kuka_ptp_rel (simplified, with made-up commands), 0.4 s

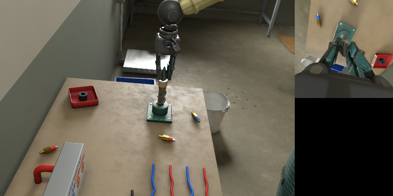R joints 159 23 20 109 -32 -62 93, 666 -216 192, 0 0 -100, 90 43 0, 25. Torso joints 485. Camera 383 778 751, 27 -79 -55, -93 -36 7

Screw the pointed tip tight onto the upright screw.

PTP_REL {A1 1.95, A2 -5.94, A3 -5.62, A4 0.08, A5 8.01, A6 3.20, A7 20.96}
GRIP(0.5)
